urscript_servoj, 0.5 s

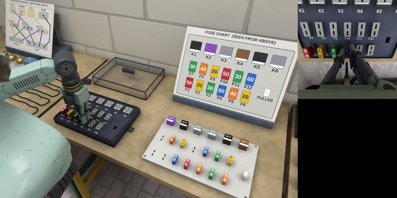R joints -99 103 65 134 63 98 -41, 496 145 52, 0 0 -100, 2 -100 0, 11. Torso joints 584. Base. Camera 80 -411 675, 65 39 -65, 47 -88 -5
servoj([-1.7280, 1.8030, 1.1386, 2.3364, 1.0960, 1.7050, -0.7083])
rq_move(232)
set_torso([0.584])
set_base([0.000, 0.000, 0.0000])

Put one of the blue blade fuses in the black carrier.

servoj([-1.7286, 1.8035, 1.1375, 2.3395, 1.0947, 1.7036, -0.7108])
rq_move(199)
